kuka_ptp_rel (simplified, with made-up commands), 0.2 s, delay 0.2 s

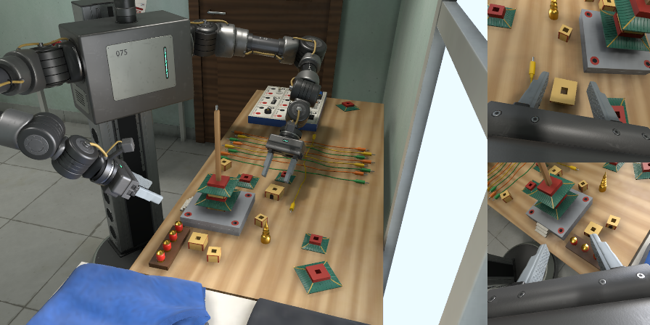R joints 103 56 -115 116 -28 17 -106, 498 -185 161, 11 74 -67, 99 -14 1, 66. L joints 75 59 -95 113 -30 0 -108, 525 207 70, 31 -67 -67, -91 -43 0, 62. Torso joints 653. Base. Camera 1326 -550 762, -68 53 -51, 62 79 1

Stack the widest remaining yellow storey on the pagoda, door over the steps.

R: PTP_REL {A1 -0.01, A2 -0.09, A3 0.01, A4 -0.10, A5 0.00, A6 0.04, A7 0.03}
L: PTP_REL {A1 -1.51, A2 -0.60, A3 -0.33, A4 -1.37, A5 1.22, A6 -0.01, A7 -1.44}
